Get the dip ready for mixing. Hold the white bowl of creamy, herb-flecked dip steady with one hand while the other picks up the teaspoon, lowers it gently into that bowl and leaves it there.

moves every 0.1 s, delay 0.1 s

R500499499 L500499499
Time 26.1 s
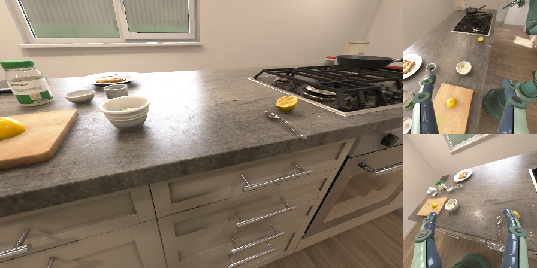C531 R555469321435542564576532556083t500451596i500549597e594506265 L411457298570553548552507415083t500550596i500451597e393472228

hold
hold
hold
L501500498
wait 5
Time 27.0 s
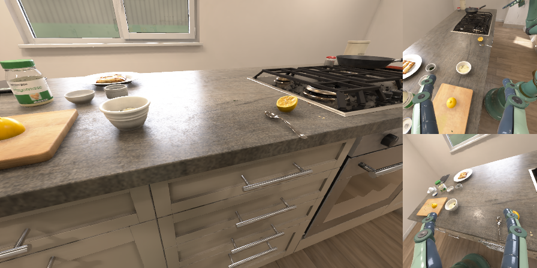C531 R555469321435542564576532556083t500451596i500549597e593506265 L411457298570553548552508415083t500550596i500451597e393472228

hold
hold
hold
hold
hold
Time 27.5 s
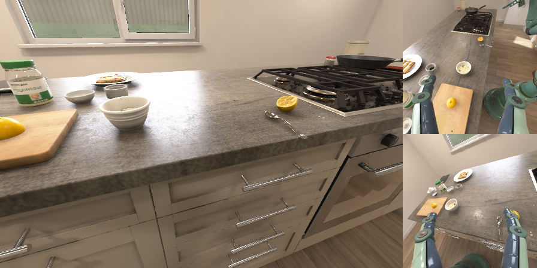C531 R555469321435542564576532556083t500451596i500549597e593506265 L411457298570553548552508415083t500550596i500451597e393472228

hold
hold
hold
hold
hold
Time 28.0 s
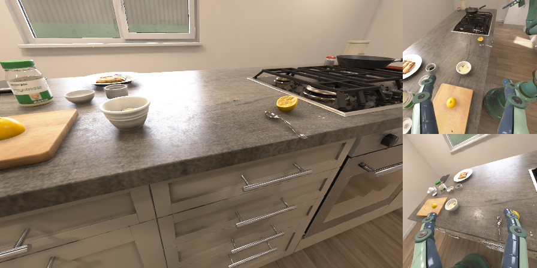C531 R555469321435542564576532556083t500451596i500549597e593506265 L411457298570553548552508415083t500550596i500451597e393472228

hold
hold
hold
hold
hold
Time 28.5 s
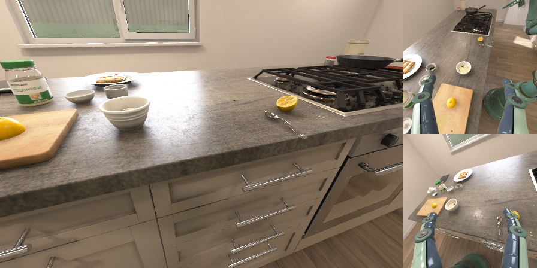C531 R555469321435542564576532556083t500451596i500549597e593506265 L411457298570553548552508415083t500550596i500451597e393472228

hold
hold
hold
hold
hold
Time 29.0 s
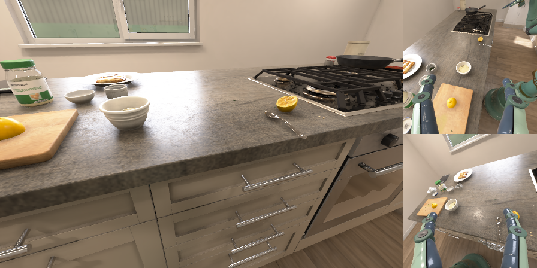C531 R555469321435542564576532556083t500451596i500549597e593506265 L411457298570553548552508415083t500550596i500451597e393472228

hold
hold
hold
hold
hold
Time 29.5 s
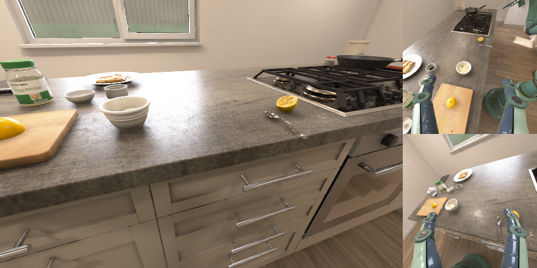C531 R555469321435542564576532556083t500451596i500549597e593506265 L411457298570553548552508415083t500550596i500451597e393472228

hold
hold
hold
hold
hold
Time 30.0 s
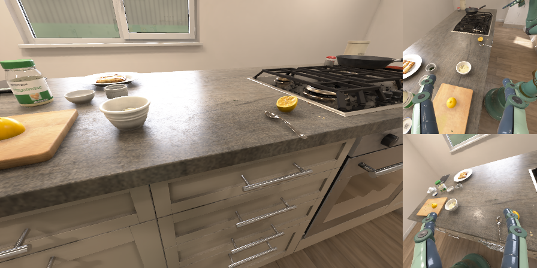C531 R555469321435542564576532556083t500451596i500549597e593506265 L411457298570553548552508415083t500550596i500451597e393472228

hold
hold
hold
hold
hold
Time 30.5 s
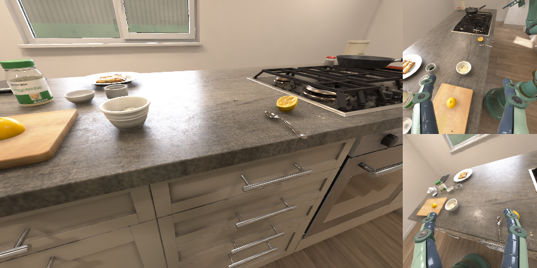C531 R555469321435542564576532556083t500451596i500549597e593506265 L411457298570553548552508415083t500550596i500451597e393472228

hold
hold
hold
hold
hold
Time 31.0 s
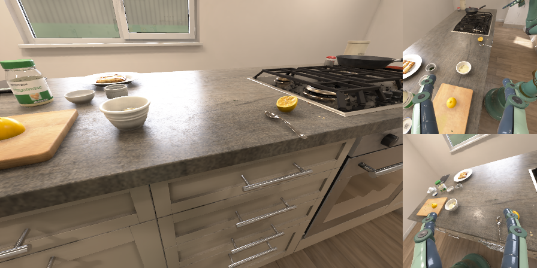C531 R555469321435542564576532556083t500451596i500549597e593506265 L411457298570553548552508415083t500550596i500451597e393472228

hold
hold
hold
hold
hold
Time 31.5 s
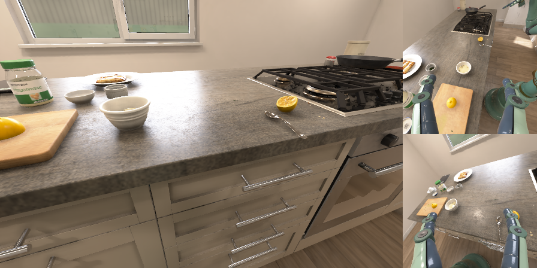C531 R555469321435542564576532556083t500451596i500549597e593506265 L411457298570553548552508415083t500550596i500451597e393472228

hold
hold
hold
hold
hold
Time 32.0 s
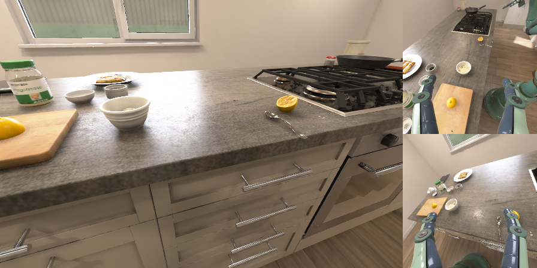C531 R555469321435542564576532556083t500451596i500549597e593506265 L411457298570553548552508415083t500550596i500451597e393472228

hold
hold
hold
hold
hold
